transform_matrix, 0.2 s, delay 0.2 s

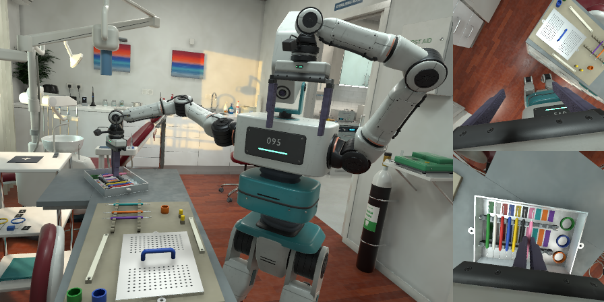R 142 -743 51, 0 -1 -100, -35 -94 1, 7. L 287 103 400, 0 0 -100, 0 -100 0, 128. Base. Camera 1075 347 497, -85 -48 -21, -50 86 9
right matrix: 0.937 -0.350 0.002 0.142 -0.350 -0.937 -0.006 -0.743 0.004 0.005 -1.000 0.051; gripper: 0.007
left matrix: 1.000 0.000 0.000 0.287 0.000 -1.000 -0.001 0.103 0.000 0.001 -1.000 0.400; gripper: 0.128
base: 0.000 0.000 0.000

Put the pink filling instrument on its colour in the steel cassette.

right matrix: 0.937 -0.350 0.003 0.142 -0.350 -0.937 -0.006 -0.742 0.005 0.005 -1.000 0.027; gripper: 0.000
